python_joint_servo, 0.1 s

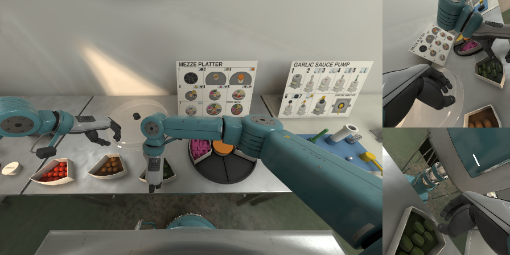R joints 73 -7 -89 79 100 -82 -106, 293 133 79, 6 27 -96, -99 -7 -9, 16, tips 15 31 124, 24 62 125, 6 62 125. L joints 41 85 -41 129 82 -49 -1, 400 290 173, 0 0 -100, -73 68 0, 16, tips 15 -31 124, 24 -63 125, 7 -62 125. Torso joints 297. Base. Head 0 52. Camera 148 0 566, 62 0 -78, 0 -100 0
right.servo_j([1.277, -0.128, -1.548, 1.374, 1.738, -1.430, -1.857])
right.gripper.move(0.016)
right.move_thumb(0.015, 0.031, 0.124)
right.move_index(0.024, 0.062, 0.125)
right.move_middle(0.006, 0.062, 0.125)
left.servo_j([0.707, 1.486, -0.718, 2.259, 1.432, -0.857, -0.013])
left.gripper.move(0.016)
left.move_thumb(0.015, -0.031, 0.124)
left.move_index(0.024, -0.063, 0.125)
left.move_middle(0.007, -0.062, 0.125)
torso.move(0.297)
base.move(0.000, 0.000, 0.000)
head.move(0.000, 0.901)

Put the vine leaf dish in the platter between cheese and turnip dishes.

right.servo_j([1.271, -0.129, -1.552, 1.369, 1.734, -1.426, -1.862])
head.move(0.001, 0.901)
